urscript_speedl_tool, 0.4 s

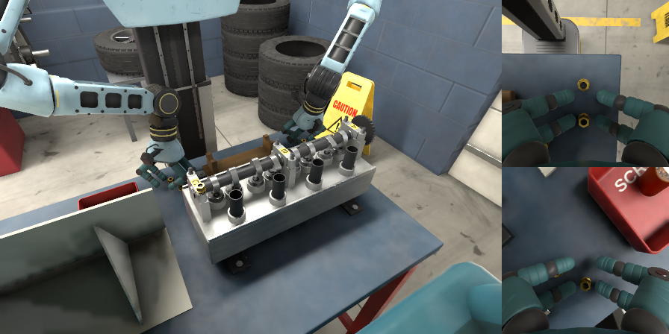R -213 508 495, -6 96 -28, -98 0 20, 24, tips 19 -20 109, 19 20 109, -19 20 109, -19 -20 109. L 150 510 707, -14 96 26, 88 0 47, 25, tips 19 21 109, 19 -20 109, -19 -20 108, -19 20 108. Base. Camera 509, 0 66 75, 100 0 0

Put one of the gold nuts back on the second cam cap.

speedl(in_tool([0.000, 0.001, 0.000, 0.00, 0.00, 0.00]), a=5) # right
rq_move(201) # right
set_thumb([0.000, 0.000, 0.000]) # right
set_index([0.000, 0.000, 0.000]) # right
set_middle([0.000, 0.000, 0.000]) # right
set_ring([0.000, 0.000, 0.000]) # right
speedl(in_tool([-0.005, -0.004, -0.013, -0.01, -0.01, 0.04]), a=5) # left
rq_move(199) # left
set_thumb([0.000, 0.000, 0.000]) # left
set_index([0.000, 0.000, 0.000]) # left
set_middle([0.000, -0.003, 0.004]) # left
set_ring([0.000, 0.002, 0.004]) # left
set_base([0.000, 0.000, 0.000])
